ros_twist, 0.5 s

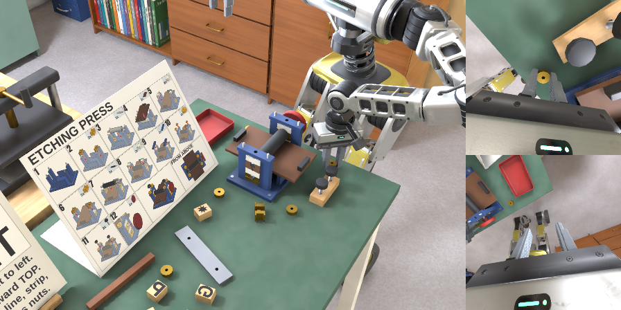R 323 -209 1141, 0 1 -100, -1 -100 -1, 48. L 298 197 860, 0 0 -100, 86 -51 0, 23. Base. Camera 1111 743 1761, -48 -55 -68, -75 66 0

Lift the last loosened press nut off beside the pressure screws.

right_twist: {linear: {x: 0.000, y: 0.000, z: 0.000}, angular: {x: 0.00, y: 0.00, z: 0.00}}
right_gripper: {position: 0.048}
left_twist: {linear: {x: 0.001, y: 0.002, z: -0.010}, angular: {x: 0.00, y: 0.00, z: -0.01}}
left_gripper: {position: 0.000}
cmd_vel: {linear: {x: 0.000, y: 0.000}, angular: {z: 0.000}}
